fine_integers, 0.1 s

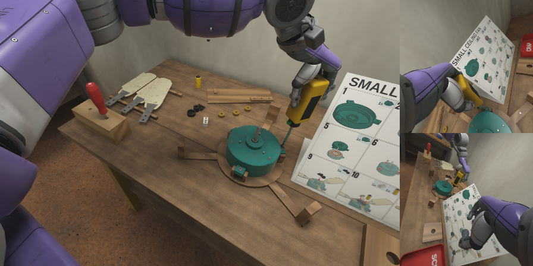R 463 -332 323, 0 0 -100, 61 79 0, 16, tips 17 25 106, 17 69 108, 6 44 74, -10 40 66. L 579 27 227, -5 -7 -100, -75 66 -1, 36, tips 16 -20 124, 21 -71 126, 4 -71 125, -12 -66 122. Base. Head 32 47. Camera 161 43 490, 58 36 -73, 53 -85 0
46282,-33172,32268,10119,29706,62,1578,1671,2532,10616,1728,6871,10795,632,4350,7405,-987,4047,6601,57947,2749,22708,12636,-27957,640,3609,1564,-1961,12444,2126,-7084,12560,434,-7057,12529,-1197,-6600,12189,0,0,0,5635,8198

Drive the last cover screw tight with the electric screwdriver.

46277,-33180,32165,10118,29714,47,1606,1664,2529,10608,1732,6861,10789,634,4309,7360,-985,4047,6611,57958,2652,22810,18080,-24905,905,2120,1660,-4762,11648,2070,-5445,12155,460,-6180,12222,-1166,-6372,12133,20,14,-1,5634,8194
